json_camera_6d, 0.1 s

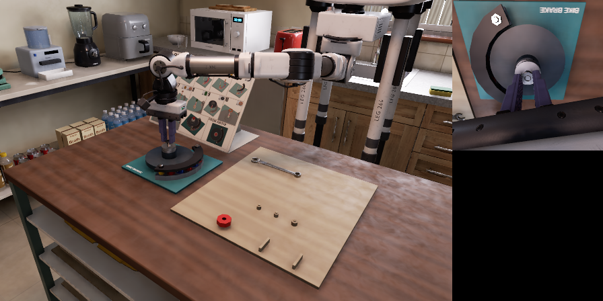R -177 -38 1007, -3 89 46, -93 -19 32, 17. Base. Camera 536, 2 -89 -46
{"arm": {"position": [-0.177, -0.038, 1.007], "rotation": [-0.376, 0.421, -0.826, -0.926, -0.195, 0.322], "gripper": 0.017}, "base": [0.000, 0.000, 0.000]}

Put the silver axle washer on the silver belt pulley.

{"arm": {"position": [-0.177, -0.033, 1.010], "rotation": [-0.375, 0.421, -0.826, -0.927, -0.194, 0.322], "gripper": 0.000}, "base": [0.000, 0.000, 0.000]}
